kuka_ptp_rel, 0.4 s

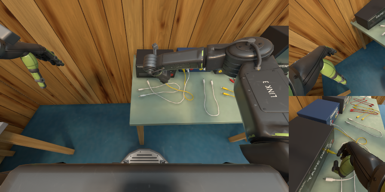R joints 98 15 -113 88 -113 89 -2, 572 -96 879, 49 18 -86, 2 -98 -20, 7, tips 18 31 106, 18 63 108, 6 43 73, -10 40 66, -22 39 59. L joints 100 85 -67 127 86 -88 41, 381 341 1077, 0 0 -100, -100 0 0, 96, tips 15 12 123, 21 -106 124, 4 -106 125, -13 -107 122, -28 -104 102. Torso joints 367. Base. Head 0 54. Camera 95 1 1327, 59 0 -81, 0 -100 0

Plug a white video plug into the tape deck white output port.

R: PTP_REL {A1 0.27, A2 -9.99, A3 -1.32, A4 -1.04, A5 0.14, A6 4.24, A7 -7.17}
R: GRIP(6.8)
R: SET_index({index_x 0.0, index_y -1.0, index_z 0.0})
L: PTP_REL {A1 0.06, A2 -0.23, A3 0.04, A4 0.06, A5 -0.05, A6 -0.18, A7 0.23}
